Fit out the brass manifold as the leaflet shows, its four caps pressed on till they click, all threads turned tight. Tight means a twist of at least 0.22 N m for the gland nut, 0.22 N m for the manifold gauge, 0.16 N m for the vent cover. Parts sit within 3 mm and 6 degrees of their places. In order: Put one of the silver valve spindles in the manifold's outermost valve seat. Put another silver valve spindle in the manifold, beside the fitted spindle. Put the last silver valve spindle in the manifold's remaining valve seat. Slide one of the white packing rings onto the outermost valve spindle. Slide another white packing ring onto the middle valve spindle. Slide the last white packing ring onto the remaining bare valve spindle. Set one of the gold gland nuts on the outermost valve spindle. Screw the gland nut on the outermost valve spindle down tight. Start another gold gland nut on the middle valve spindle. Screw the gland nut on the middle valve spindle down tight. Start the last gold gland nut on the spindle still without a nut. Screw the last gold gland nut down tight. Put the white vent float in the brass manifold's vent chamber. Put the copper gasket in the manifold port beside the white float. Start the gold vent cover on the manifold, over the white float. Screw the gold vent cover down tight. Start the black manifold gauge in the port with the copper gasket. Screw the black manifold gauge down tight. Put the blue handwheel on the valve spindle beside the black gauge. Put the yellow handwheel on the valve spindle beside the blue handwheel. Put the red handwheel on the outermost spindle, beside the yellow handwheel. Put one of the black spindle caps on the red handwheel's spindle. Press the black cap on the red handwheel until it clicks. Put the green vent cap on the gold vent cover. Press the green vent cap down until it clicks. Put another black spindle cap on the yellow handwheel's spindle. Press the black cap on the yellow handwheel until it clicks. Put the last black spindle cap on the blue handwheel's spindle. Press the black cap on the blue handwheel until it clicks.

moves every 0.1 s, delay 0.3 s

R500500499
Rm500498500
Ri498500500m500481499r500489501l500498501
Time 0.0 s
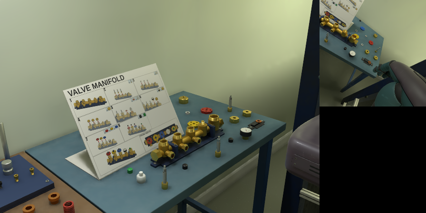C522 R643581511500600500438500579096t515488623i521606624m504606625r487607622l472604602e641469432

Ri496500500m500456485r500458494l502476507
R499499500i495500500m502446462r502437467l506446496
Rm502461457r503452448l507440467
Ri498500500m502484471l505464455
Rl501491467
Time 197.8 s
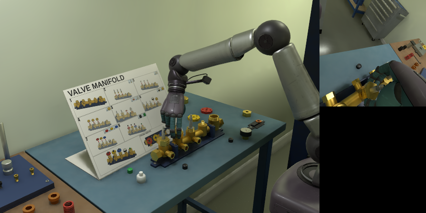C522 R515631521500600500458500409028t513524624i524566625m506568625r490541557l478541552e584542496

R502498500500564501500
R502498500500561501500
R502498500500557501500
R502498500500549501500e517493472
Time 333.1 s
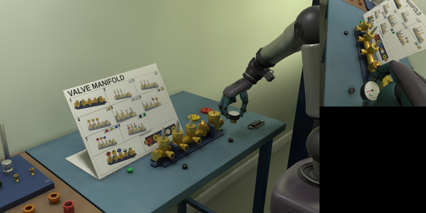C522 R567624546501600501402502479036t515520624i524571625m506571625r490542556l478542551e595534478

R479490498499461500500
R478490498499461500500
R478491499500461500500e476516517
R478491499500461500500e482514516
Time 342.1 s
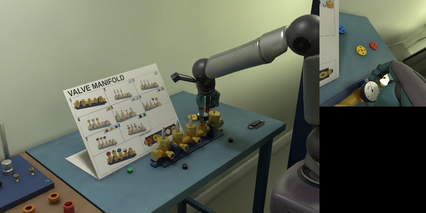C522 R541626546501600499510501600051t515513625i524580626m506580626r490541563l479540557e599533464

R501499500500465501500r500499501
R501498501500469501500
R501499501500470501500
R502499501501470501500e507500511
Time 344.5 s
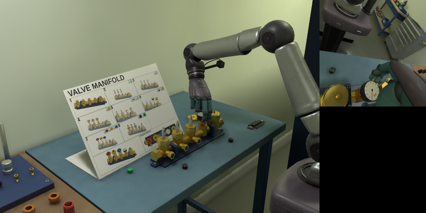C522 R541626546499600500520500402051t515513625i524580626m506580626r490540566l478539559e589547511

hold
Rt500505500i500494500m500494500
hold
Rt500505500i500494500m500494500
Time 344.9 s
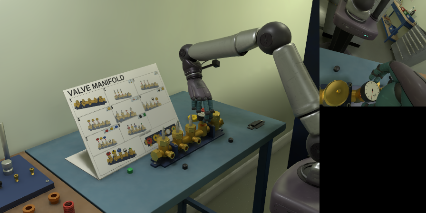C522 R541626546500600499528499404051t515513625i524580626m506580626r490540566l478539559e587548512

Rt500504500i500493500m500494500
Rt500499500i500493500m500494500
Rt500502499i499497499m500498499
Rt501512498i499495498m500496498r500500499l501500499
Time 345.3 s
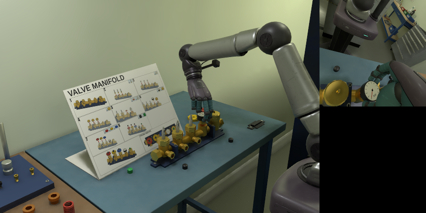C522 R541626546500600500528499404041t515518625i524574626m506574626r490540566l478539559e587548512

Rt501521496i499491497m500493497r500500497l501500497
R501499500500502500500t502523495i499489497m500490497
R502499499501507500500i498488497r500500497l500500497
R502499499501515501500m499489497r500500497
R501499499500525501500l500500498
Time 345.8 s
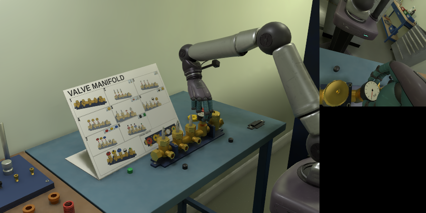C522 R541626546500600500528499404037t515520624i524571625m506572625r490540564l479540557e587548512

R501499500500536500500r500500497l501501498
R501499500500548500500
R501499500500557500500t502522495m500490497r500501497l500501498e521481478
R501499500500562501500
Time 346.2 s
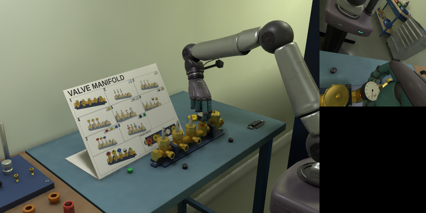C522 R541626546500600500508500400036t515519624i524571625m506571625r490540561l479540555e590546511

R501499500500564501500
R501499500500565501500r500501499l500501498
R501499500500565500500
R501499500500565500500
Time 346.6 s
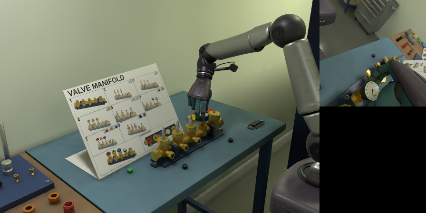C522 R540626546501600500452500412036t514520624i523571625m506571625r490541558l479541553e596541505

R501499500501563500500r499501499
R501499500501559501500
R502499500501554500500
R502499500501546500500
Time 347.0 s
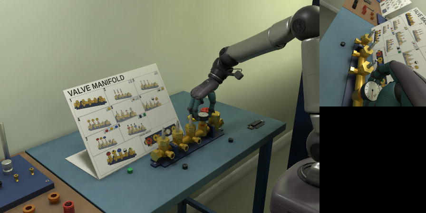C522 R540626546501600499404501471036t514520624i523571625m506571625r490542557l478542551e605534491

R502499500501538500500e509497478
R502499500501532500500
R502500500501529500500
R502500500501528500500
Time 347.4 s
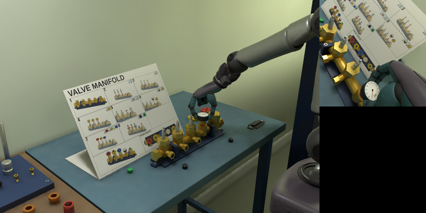C522 R540626546500600499410501543036t514520624i524571625m506571625r490542556l478542551e614530476

R501500500501528500500
R501499500500528499500
R501499500500529499500
R502500500500530499500
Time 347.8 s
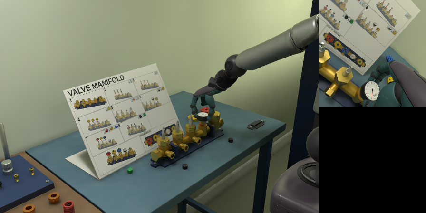C522 R540626546500600499428500569036t515520624i524571625m506571625r490542556l478542551e615530473

R502500500501537499500e481502493
R502499500501545499500
R502499500501553499500
R502499500501559500500
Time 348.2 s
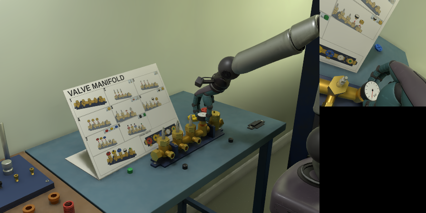C522 R540626546500600499460501591036t514520624i524571625m506571625r490542556l478542551e612530472

R502499500501562500500
R502499500500564500500e434523493
R502499500500564500500
R502499499499564500500
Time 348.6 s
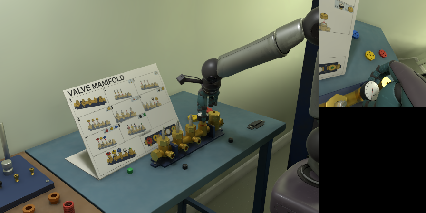C522 R541626546500600500522500597036t515520624i524571625m506571625r490542556l478542551e596534469

R502500499499564500500
R502500499499564500500
R501500499499560500500
R501499499499551500500
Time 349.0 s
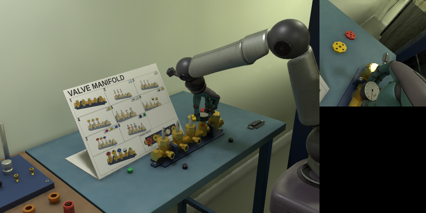C522 R541626546500600501579500562036t515520624i524571625m506571625r490542556l478542551e579541468

R501499499499536500500
R501499500499520500500
hold
hold
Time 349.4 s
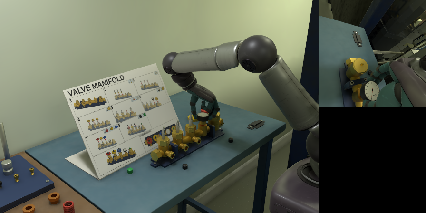C522 R541626546500600501599500488036t515520624i524571625m506571625r490542556l478542551e562553478

hold
R501499499500498500500t501517496i499491498m500492497
R501499499500495500500t500506499i500497499m500497499
R501499500500487500500t500499500i500501500m500501500
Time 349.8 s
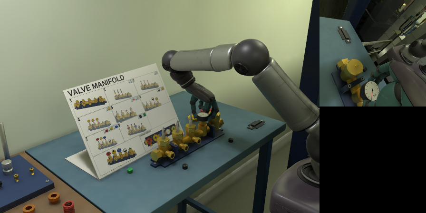C522 R541626546500600500597500476036t515520624i524571625m506571625r490542556l478542551e562554479

R502499500500477500500t500497500i500503500m500503500
R502499500500461500500t499495500i500504500m500505500
R502499501500447500500t499493500i500507500m500509500r500500503l500498504
R502499501500438500500t500496500m500506500r500499504l500499503
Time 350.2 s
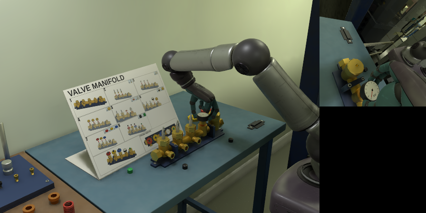C522 R541626546500600500599500485039t516518624i524573625m506573625r490542556l478542551e563552477

R501499500501434500500t500499500i500503500r500500505l501498506
R501499500501433500500t500501500r500500504l500499503
R500500500501433500500r500500503l500500503
R500500500500433500500t500501500r500500502l500500502
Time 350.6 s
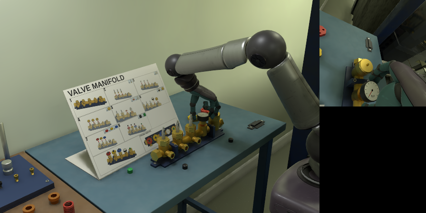C522 R541626546500600499589500546053t515512624i524580625m506581626r490542560l478540554e576542469

R500500500500434501500r500500502
R501499499500438501500l501500501
R502499499501443501500r500499501l501500501
R501499499501450501500r500499501
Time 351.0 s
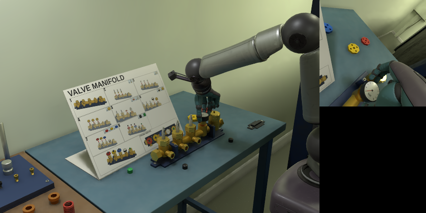C522 R541626546501600499528501596052t515513624i524580625m506581625r490542564l478540558e598533468

R501499500501459501500
R501499501500466501500r500499501l500500501
R502499501500469501500e513499508
R502499501500470501500
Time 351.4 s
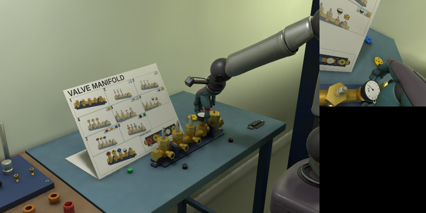C522 R540627546501600499463501593052t515513624i524580625m506581625r490541565l479539559e612530471

R502498501501470501500
R501498501501469501500
R500499500501469500500e500501513
R500500500500469500500
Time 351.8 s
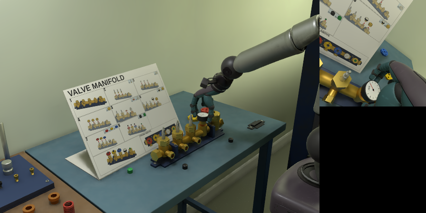C522 R541627546501600499431501573052t515513624i524580625m506581625r490540566l478539560e615530474

R501499500500464500500e499502523
R501499500500455501500
R501499500500447501500
R501499500499440501500
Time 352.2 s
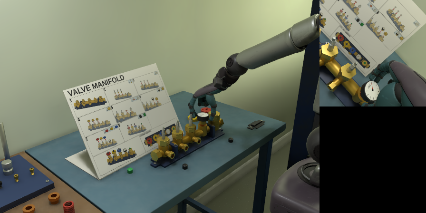C522 R540626546501600500410501543052t515513624i524580625m506581625r490540566l478539560e614530479

R501499500499436501500
R502500500499434500500
R502500499500433500500
R503501500500433499500
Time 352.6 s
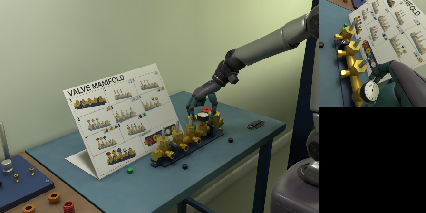C522 R540626546501600501400501490052t515513624i524580625m506581625r490540566l479539560e612532489

R503501499500433499500
R503501500500433499500
R502500500500436499500
R502500500500446498500
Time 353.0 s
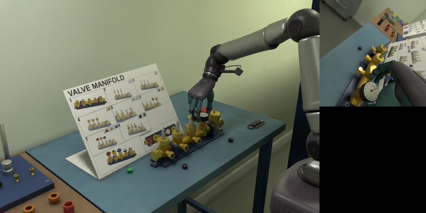C522 R540626546499600501446500416052t515513624i524580625m506581625r490540566l479539560e603541510

R502500500500460498500
R502500500500477498500
hold
hold
